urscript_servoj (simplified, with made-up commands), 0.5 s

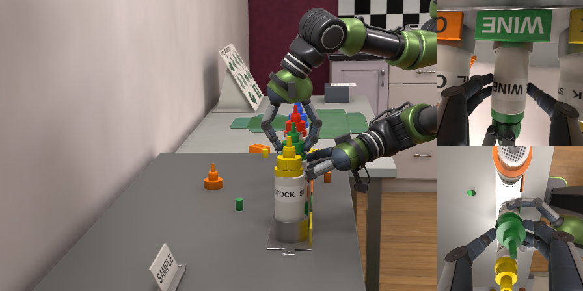R joints -36 -1 105 -18 -71 -151, 442 9 165, -4 -1 -100, -99 -14 4, 39, tips 0 -29 145, 12 28 147, -12 28 147. L joints -61 -9 77 -73 -88 7, 436 10 102, 92 -14 -37, 15 99 0, 50, tips 0 33 145, 12 -34 147, -12 -34 146. Torso joints 829. Base. Camera 394 1327 483, 15 -96 -23, -99 -14 -3
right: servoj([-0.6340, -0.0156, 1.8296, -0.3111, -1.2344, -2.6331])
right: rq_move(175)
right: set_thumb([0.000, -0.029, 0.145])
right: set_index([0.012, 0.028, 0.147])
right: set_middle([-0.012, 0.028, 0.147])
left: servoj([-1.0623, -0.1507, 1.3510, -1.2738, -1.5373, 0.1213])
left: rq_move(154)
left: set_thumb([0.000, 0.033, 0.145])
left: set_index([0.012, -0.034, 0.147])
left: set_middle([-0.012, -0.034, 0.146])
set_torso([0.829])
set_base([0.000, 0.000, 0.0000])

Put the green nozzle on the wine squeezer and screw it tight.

right: servoj([-0.7062, 0.1430, 1.6404, -0.6803, -1.8391, -1.5779])
right: rq_move(209)
right: set_thumb([0.000, -0.016, 0.142])
right: set_index([0.012, 0.018, 0.144])
right: set_middle([-0.012, 0.018, 0.144])
left: servoj([-1.0991, 0.0231, 1.1711, -1.1396, -1.8215, 0.2389])
left: rq_move(184)
left: set_thumb([0.000, 0.020, 0.142])
left: set_index([0.012, -0.023, 0.145])
left: set_middle([-0.012, -0.022, 0.144])
set_base([0.000, 0.000, 0.0001])
